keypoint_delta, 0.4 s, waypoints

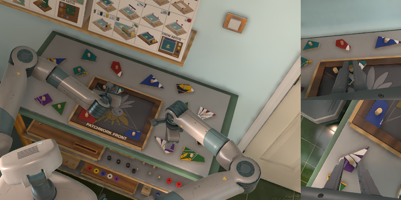R 216 1393 701, 0 100 0, -3 0 100, 36. L -36 1372 962, 20 58 79, 97 0 -24, 12. Base. Camera 1451, 8 83 55, 100 -10 0

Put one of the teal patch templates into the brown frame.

R499503501 L500507500490499503512499497 B500500500
